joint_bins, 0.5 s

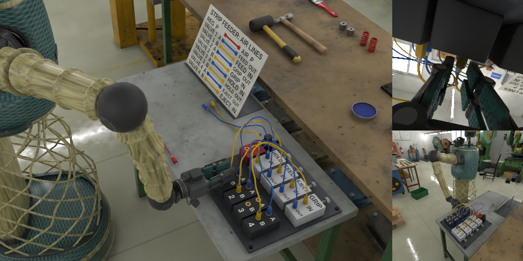R joints 114 46 -2 113 -60 79 -13, 712 -424 832, 95 31 -1, -31 95 0, 23. Torso joints 635. Base. Camera 431 -1490 2052, 12 72 -69, 99 -16 0

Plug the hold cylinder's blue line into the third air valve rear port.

151 130 110 145 128 116 135 52 128 128 128 128
